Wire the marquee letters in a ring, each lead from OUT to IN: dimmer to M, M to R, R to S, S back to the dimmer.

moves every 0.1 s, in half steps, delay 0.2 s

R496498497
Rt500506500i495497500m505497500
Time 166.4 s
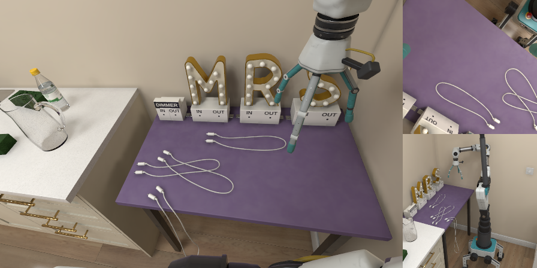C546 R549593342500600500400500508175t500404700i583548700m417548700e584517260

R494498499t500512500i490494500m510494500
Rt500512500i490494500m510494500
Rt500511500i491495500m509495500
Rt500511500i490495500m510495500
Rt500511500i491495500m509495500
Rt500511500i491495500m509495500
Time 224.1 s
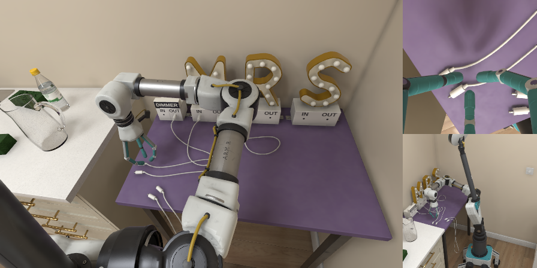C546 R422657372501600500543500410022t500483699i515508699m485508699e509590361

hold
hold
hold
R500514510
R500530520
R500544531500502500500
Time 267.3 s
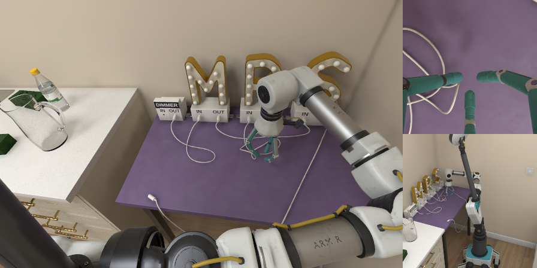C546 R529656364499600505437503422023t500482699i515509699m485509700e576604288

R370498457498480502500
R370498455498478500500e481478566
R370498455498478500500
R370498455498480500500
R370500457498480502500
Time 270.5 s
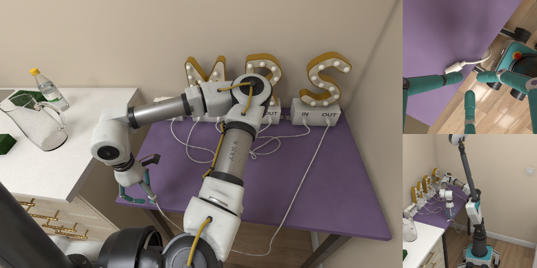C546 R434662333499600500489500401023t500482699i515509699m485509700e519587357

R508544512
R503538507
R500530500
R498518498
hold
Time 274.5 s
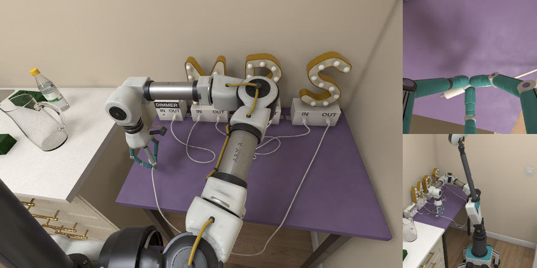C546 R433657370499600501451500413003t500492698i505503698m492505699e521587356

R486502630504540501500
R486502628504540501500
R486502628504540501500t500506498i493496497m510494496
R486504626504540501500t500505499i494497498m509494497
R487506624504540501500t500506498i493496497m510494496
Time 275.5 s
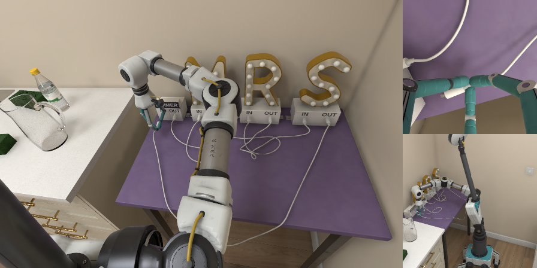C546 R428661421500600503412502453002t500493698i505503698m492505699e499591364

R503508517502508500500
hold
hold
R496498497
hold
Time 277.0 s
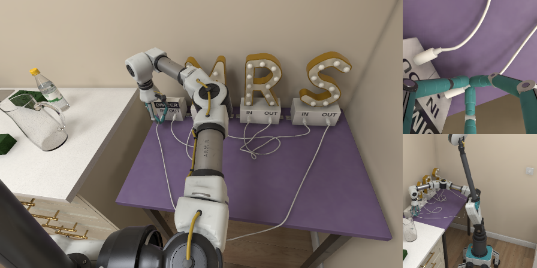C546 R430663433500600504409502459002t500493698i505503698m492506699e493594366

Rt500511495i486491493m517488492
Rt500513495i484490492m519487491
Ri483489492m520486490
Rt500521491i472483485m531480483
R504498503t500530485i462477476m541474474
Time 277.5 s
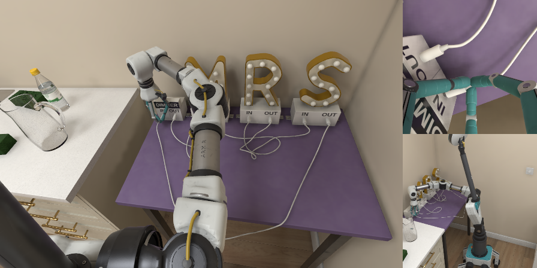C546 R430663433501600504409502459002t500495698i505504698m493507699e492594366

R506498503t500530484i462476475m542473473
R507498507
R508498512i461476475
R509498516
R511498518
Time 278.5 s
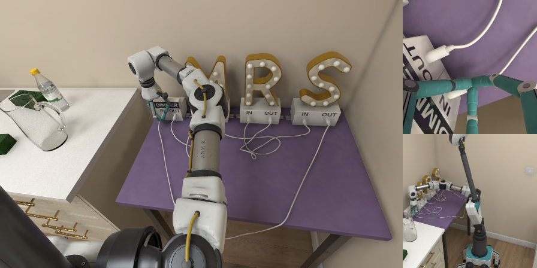C546 R431663435501600505409503459000t500497696i505504698m493508699e492594366

R494496497
R491496492
hold
R493496493
Rt500526487i465479478m538475476
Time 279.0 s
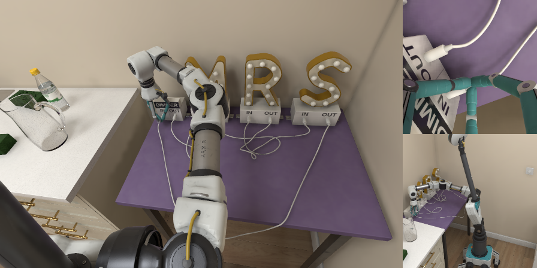C546 R431663434501600505409503459000t500496696i504503698m493507699e492593366

Rt500520492i474484485m530480483
Rt500523490i470482482m534478480
Rt500527488i466480479m538476477
Rt500530485i463478475m542474473
Rt500528487i466480478m539476476
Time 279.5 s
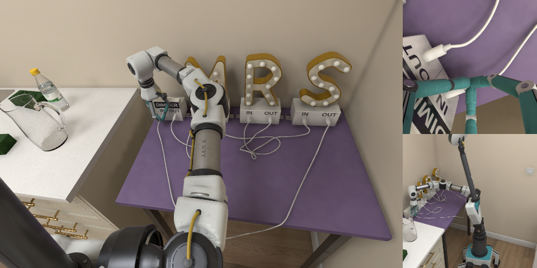C546 R430663434501600505409503459000t500495697i503502697m493506699e492593366

Rt500515494i480488489m524484487
Rt500498500i500500499m504496497
Rt500491502i509505502m495501500
Rt500491502i510506502m495502500
Rt500492503i510507503m495502501
R499494496t500495501i506504501m495502501
R500486490i502501500m497501500
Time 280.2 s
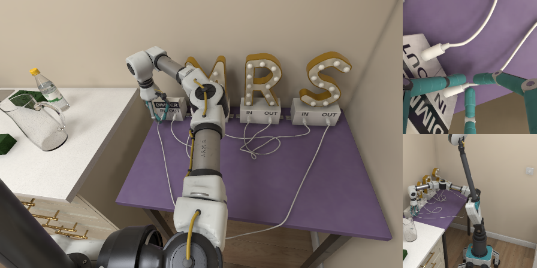C546 R430663434501600505409503459017t500485699i513508699m487507699e492593366

R496474477t500496500i503501500m496502500
R493466462t500492500i507504500m493505500
R488456445t500487500i511507500m489507500
R484442434e527462487
R484428426
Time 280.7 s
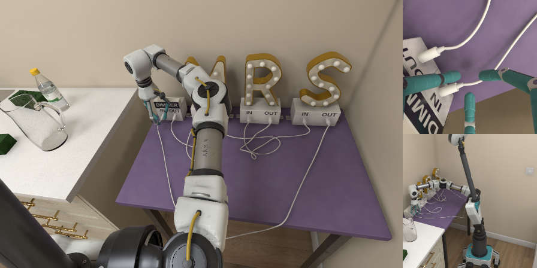C546 R429658429501600505409503459039t500474700i522513700m478513700e495590365

R484418426
R485414428
R488418437
R488428445
R490442455
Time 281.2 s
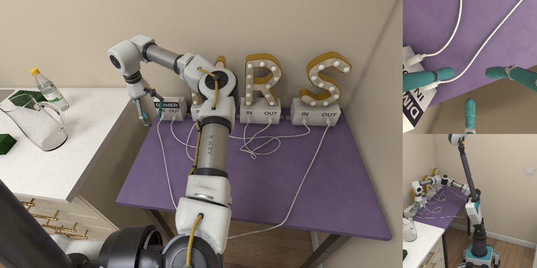C546 R427642414501600505409503459050t500468700i527516700m473516700e500580361

R492458466
R495474481
hold
hold
R496498497
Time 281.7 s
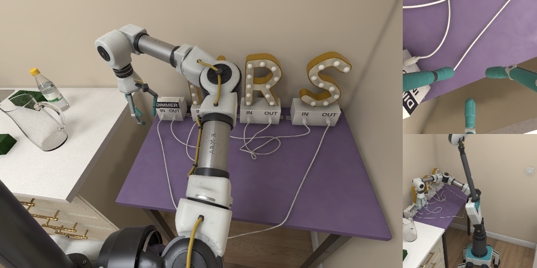C546 R425634408501600505409503459050t500468700i527516700m473516700e501576360

hold
hold
hold
hold
hold
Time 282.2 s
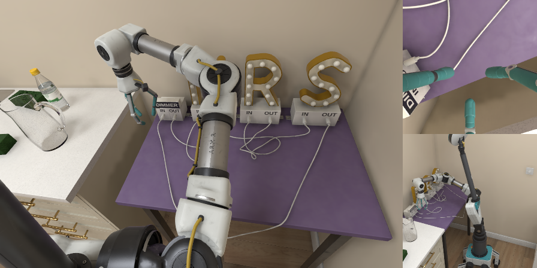C546 R425634408501600505409503459050t500468700i527516700m473516700e501576360

hold
hold
hold
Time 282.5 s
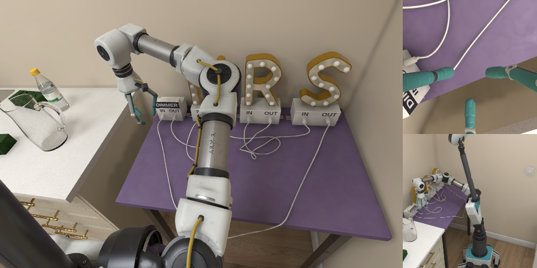C546 R425634408501600505409503459050t500468700i527516700m473516700e501576360

hold
R498498498
done
